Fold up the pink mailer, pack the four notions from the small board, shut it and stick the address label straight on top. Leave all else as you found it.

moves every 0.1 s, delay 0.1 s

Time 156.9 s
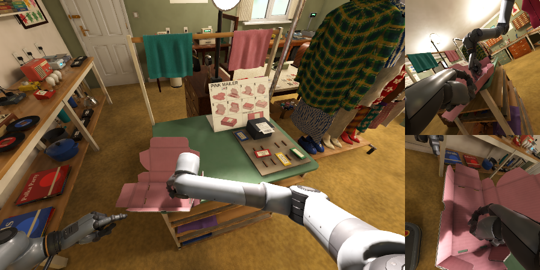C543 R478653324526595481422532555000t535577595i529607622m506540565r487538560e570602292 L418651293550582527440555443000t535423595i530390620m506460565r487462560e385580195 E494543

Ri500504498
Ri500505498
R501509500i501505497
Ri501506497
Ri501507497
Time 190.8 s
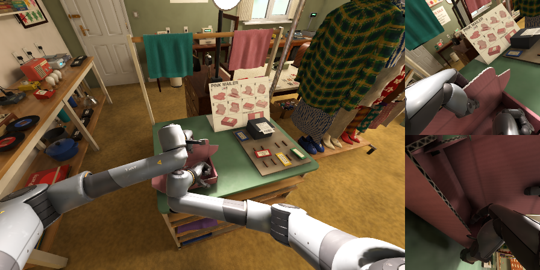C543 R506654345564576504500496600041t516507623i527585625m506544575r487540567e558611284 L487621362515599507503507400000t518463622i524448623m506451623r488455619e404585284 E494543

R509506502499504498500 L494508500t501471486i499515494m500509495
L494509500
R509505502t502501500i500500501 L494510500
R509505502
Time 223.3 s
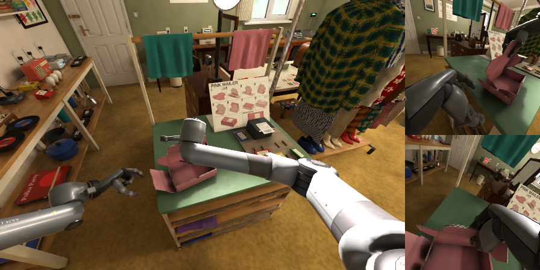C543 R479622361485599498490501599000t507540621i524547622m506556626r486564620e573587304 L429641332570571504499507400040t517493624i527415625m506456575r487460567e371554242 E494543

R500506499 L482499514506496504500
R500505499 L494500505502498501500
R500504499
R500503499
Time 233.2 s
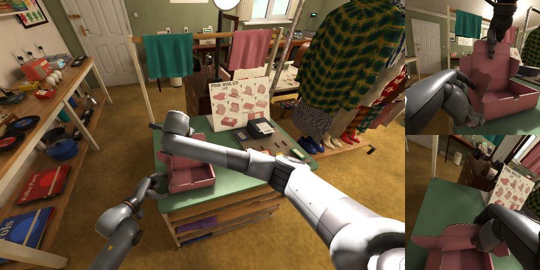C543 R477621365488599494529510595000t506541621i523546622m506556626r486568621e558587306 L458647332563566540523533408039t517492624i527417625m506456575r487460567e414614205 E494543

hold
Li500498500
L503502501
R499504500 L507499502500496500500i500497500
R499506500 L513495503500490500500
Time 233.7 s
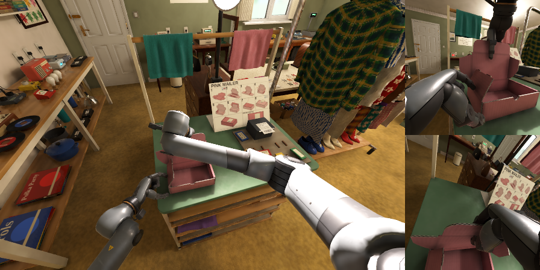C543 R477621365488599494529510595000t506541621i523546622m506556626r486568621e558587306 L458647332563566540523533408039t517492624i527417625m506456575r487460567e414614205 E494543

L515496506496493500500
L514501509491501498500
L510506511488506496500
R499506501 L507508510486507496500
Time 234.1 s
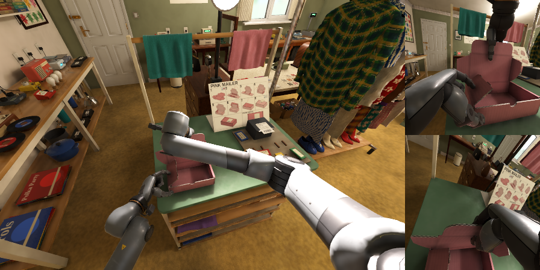C543 R477621365487599494529509595000t506541621i523546622m506556626r486568621e557587307 L463645334561568541531528409041t517492624i527413625m506456575r487460567e426618205 E494543

R500506498t516530486i499491495r500492497 L508509509486508496500i500501500
R501506495 L508508508487509495500i500502500
R501506495 L506506506490507496500
R500506497t516530485r500493498 L504504503494505498500
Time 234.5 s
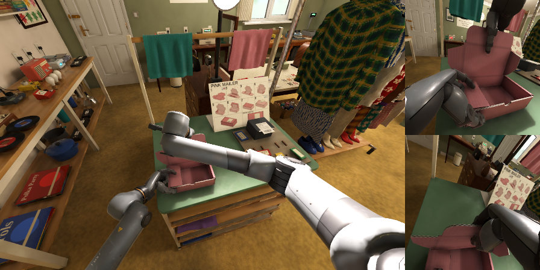C543 R477621364488599494529509595000t506541621i523546621m506556626r486568621e558587306 L467648337569569521521509403041t517493624i527414625m506457574r487460567e415618216 E494543

L504506502496503499500t500498500i500503500
L505506502t500492500i499509500m500499499r500500498
Lt501485499i499515499m500500497r500500497
Lt501487499i499513499m500500497
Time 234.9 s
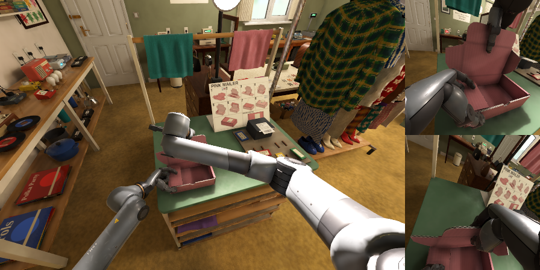C543 R478621364488599494529509595000t506541621i523546621m506557626r486568621e559588306 L467648338571569516518504402039t517492624i527416625m506457573r487460567e412617220 E494543

Lm500500497r500500497
Li500502500m500500497r500500497
Lt500494500i500499500m500500497
Lt500496500i500497500m500500497r500500497
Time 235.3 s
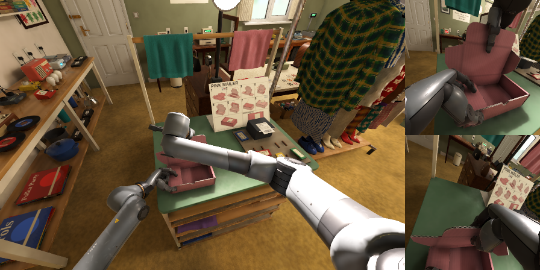C543 R478621364488599494529509595000t506541621i523546621m506557626r486568621e559588306 L467648338571569516518504402030t517488623i526428624m506456571r487459563e412617220 E494543

Li500496500m500500497
Lt501497500r500499499
Li501496501
Lt501498500m500501500r500500502
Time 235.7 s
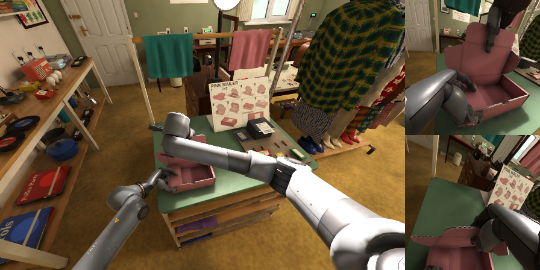C543 R478621364488599494529509595000t506541621i523546621m506557626r486568621e559588306 L468648338571569515517504402033t516489624i526425624m506455569r487459560e412617221 E494543

L504507499496499505500i500497500m500502501r500500503
R499507500 L505507498493498512500i500498500m500501502
L505507499492497516500t500499500r500500502
R500508500i499492496 L505508499492497517500t500498500i500501500m500501501r500501502
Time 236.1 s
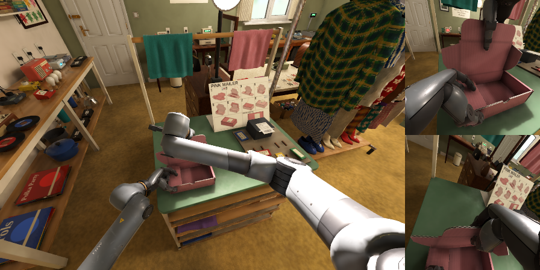C543 R478621364488599494529509595000t506541621i523546621m506556626r486568621e559588306 L468648337561578513519501402033t517488624i526421625m506456571r487459563e414618221 E494543

L505508500493497517500i500501500
L503507500493497517500t500501500i500498500m500500503r500501503
L503506500493497517500t500505500i501493500
L502506501494497517500i501493500m500500503r500500502
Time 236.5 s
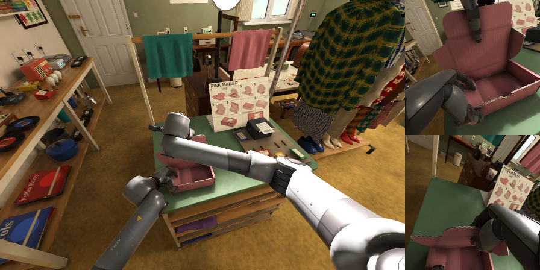C543 R477621364488599494529509595000t506540621i523546621m506557626r486568621e559588306 L468650337539592508524499403033t517488624i527420625m506456574r487460565e420621226 E494543

L501506501495497518500i501493500m500500502
L501506501494497518500
L501506502494496518500i500496500
L501505502495497518500i500498500
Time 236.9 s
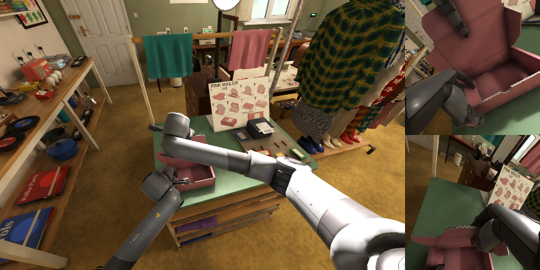C543 R477621364488599494529509595000t506540621i523546621m506556626r486568621e558588306 L468651337513599503529499404041t517492624i527414625m506456576r487460567e424622234 E494543

L502504502495497518500
L502503502495497518500
L503503503494498518500i500501500m500500499
L503503503494498518500e511496526
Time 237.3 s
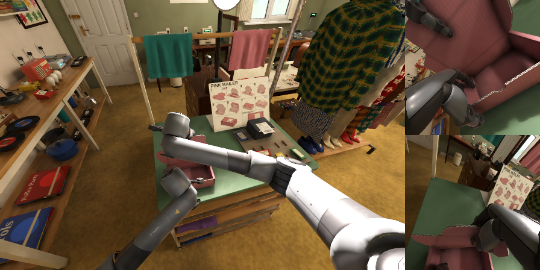C543 R477621363488599494529509595000t507541621i523546622m506556626r486568621e559588306 L468652336486599496533501406042t517493624i527412625m506456576r487460567e429622243 E494543

L504504503494498517500i500502500
R499508500 L504504502494498517500
L504505502493498517500i500502500
L503506502493498517500
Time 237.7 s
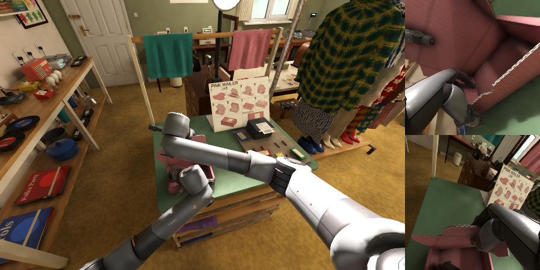C543 R477621364488599494529509595000t507541621i523546622m506556626r486568621e558588306 L470653337461591487536502407041t517493624i527413625m506456575r487460567e435620254 E494543

L500506502494497516500i500502500
L496506501495496514500i500502500
L490505499496496509500
L485505497497497504500
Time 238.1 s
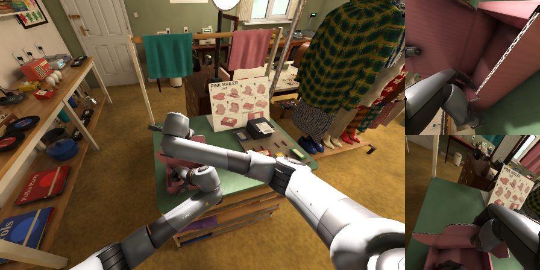C543 R477621363487599494529509595000t507540621i523547622m506556626r486567621e558588306 L469654337443579478540503408041t517493624i527415625m506456575r487460567e442618262 E494543

L484504497498497501500i500502501
L485504498498497500500
L489504498i500504501
R505508502 Li499505500
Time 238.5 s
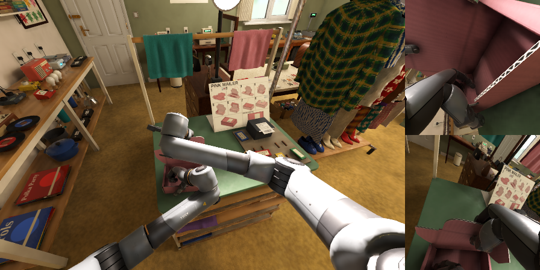C543 R476621363487599494529510595000t509540621i524548622m506556626r486565620e558588306 L466654336442578477540502408042t516493623i527413625m506456575r487460567e441618262 E494543

hold
Lt501498500i499507500
Ri499488494 L493504499
hold
Li499507500
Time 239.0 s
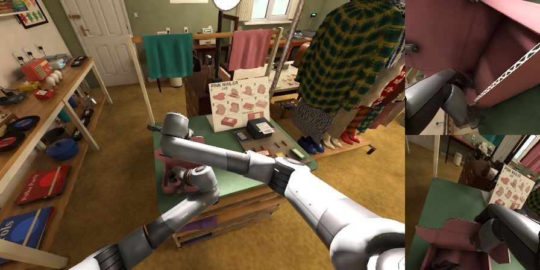C543 R476621363487599494529510595000t509540621i524548622m506556626r486564620e558588306 L466654336442578477540502408041t517493623i527413625m506456575r487460567e440618261 E494543

hold
R505509502 L492506500
L491507500
R505510501499499499500 L489507500
R506510501499497499500 L487507500t501498501i500503501
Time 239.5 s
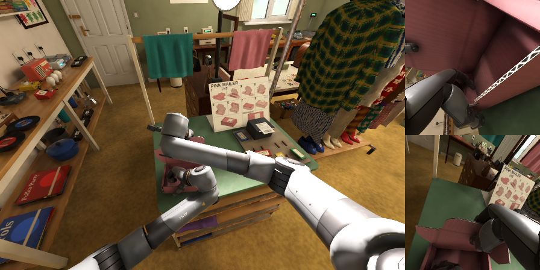C543 R476621363486599494529510595000t509540621i524548622m506556626r486564620e558588306 L465654336442578477540502408040t517493623i527417625m506456575r487460567e440618261 E494543

R506510501499496498500t512530485i499487493r500497500 L486507499i500502501
R506510501499496498500 L485507499
R507510501498496498500 L485507499i500502500
R507510501498496498500r500497499 L485507499
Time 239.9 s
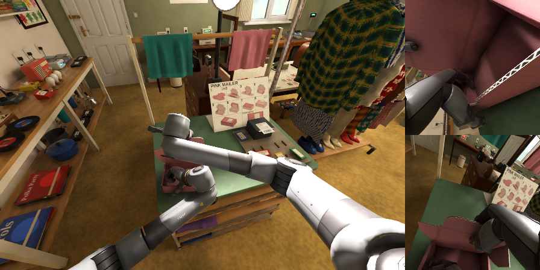C543 R476621363486599494523509597000t509540621i524549623m506555626r486563620e559588306 L463654337442578477540503408041t517493624i527417625m506456575r487460567e439618261 E494543

L487507500t501497500i500501500
R507510502499499498500
Lt501497500
Lt501498500i500498500
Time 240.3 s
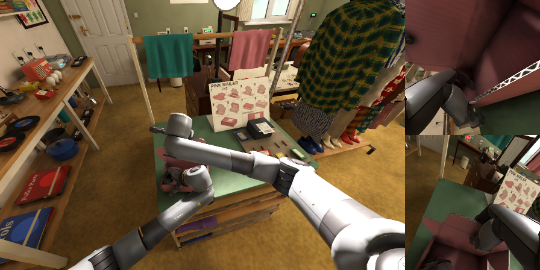C543 R477621362487599493520510598000t510540622i524551623m506555626r486560619e561588306 L461655336442578476540502409038t517492624i527418625m506456575r487460567e437618260 E494543

R504510502
Li500497500
L495504501499499500500i500497501
L495502502500505498500i500496501
L495499503502512496500t501500500
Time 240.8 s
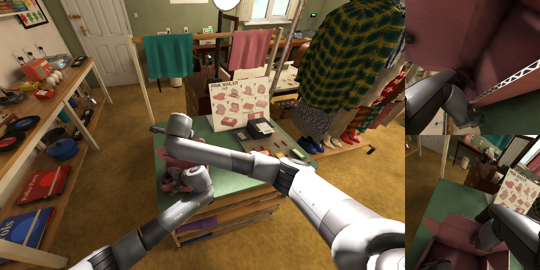C543 R477621362487599493520510598000t510540622i524551623m506555626r486560619e561588306 L461655336443579477539502408037t517491624i527419625m506456575r487460567e437618260 E494543

L496497504503515495500i500494500e473499490
L497495504503515494500t500502500i501493500
L498493503503511491500t499502500
L498490502503506486500i500497499
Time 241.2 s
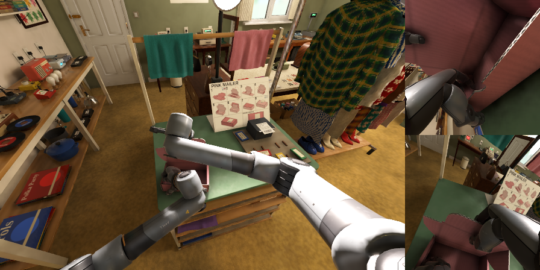C543 R477622363487599493520510598000t510540621i524551623m506555626r486560619e561588306 L460653338446584493519504402040t518491624i527413626m506456575r487460567e427618256 E494543

L497491502502503483500i500501499
L495493502501501483500i500503500
L496497501500500488500
L498500501500499493500i500502500
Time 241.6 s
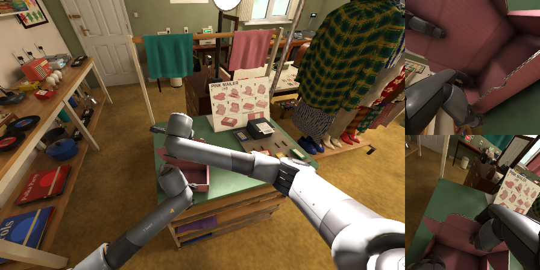C543 R477622363487599493520510598000t510540621i524551623m506555626r486560619e561588306 L458650338467594497516502401041t517493624i527414625m506456575r487460567e421619249 E494543

hold
L500501501500500499500
hold
hold
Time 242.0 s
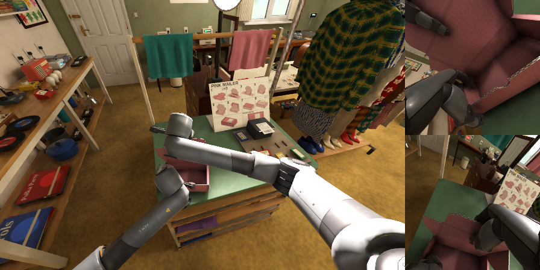C543 R477622363487599493520510598000t510540621i524551623m506555626r486560619e561588306 L458650338471596497516502401040t517493624i527415625m506456575r487460567e420619247 E494543

hold
L501503502
L501506502
L501508501
L500508501
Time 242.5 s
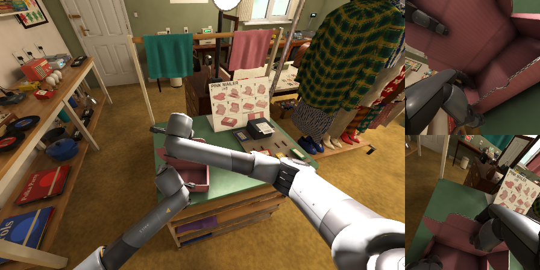C543 R477622363487599493520510598000t510540621i524551623m506555626r486560619e561588306 L458651338471596497516502401040t517493624i527415625m506456575r487460567e420619247 E494543

L500510501
L500512501
L499512501
L499512501
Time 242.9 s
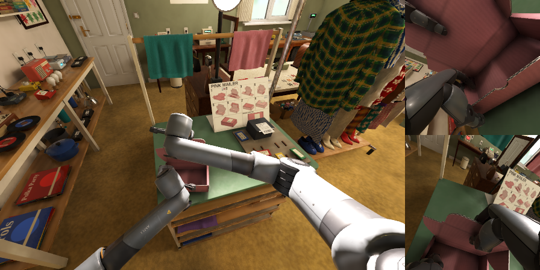C543 R477622363487599493520509598000t510540622i524551623m506555626r486560619e561588306 L459652339470596499516504401040t517493624i527415625m506456575r487460567e420619247 E494543

L499512500
hold
hold
R503509500 L502503499
R503509497 L505494498m500500501
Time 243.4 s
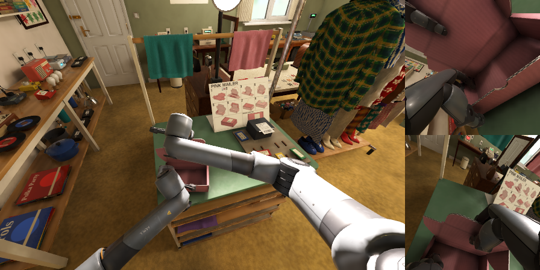C543 R477622363487599493520509598000t510540622i524551623m506555626r486560619e561588306 L459652339470596500516505401040t517493624i527415625m506456575r487460567e420619247 E494543

R502509496 L504485499498501497500
R502509495 L502480499500502493500
L498484499502505486500
L494489500505507479500
